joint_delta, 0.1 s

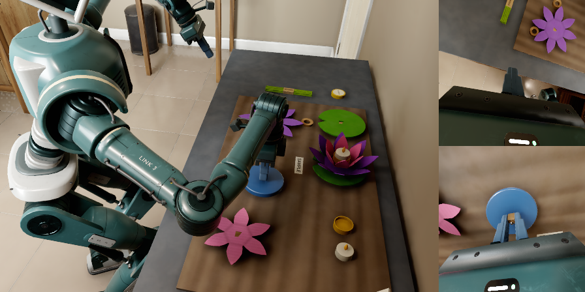R joints 63 55 -59 104 -103 102 -108, 450 -284 786, -2 -1 -100, 47 88 -1, 14. L joints 120 62 -111 127 -95 63 42, 448 197 905, 46 -21 -86, -42 -91 0, 0. Torso joints 245. Base. Camera 126 -909 1472, 23 73 -65, 95 -31 -1

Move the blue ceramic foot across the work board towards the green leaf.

R492498496495493490499496 L499498500497501499499500 B500500500
